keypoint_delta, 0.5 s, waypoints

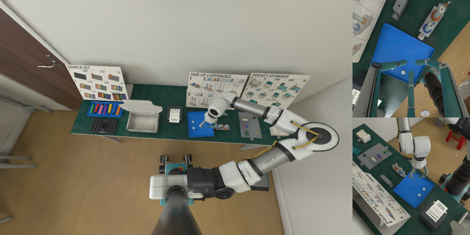R 216 844 268, 1 100 0, 0 0 -100, 30, tips 0 -21 200, 18 10 199, -19 11 199. Base. Camera 941, 0 93 36, 100 1 0

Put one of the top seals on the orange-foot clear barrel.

R423562498496499500496500500i500500500m500500500 B500500500
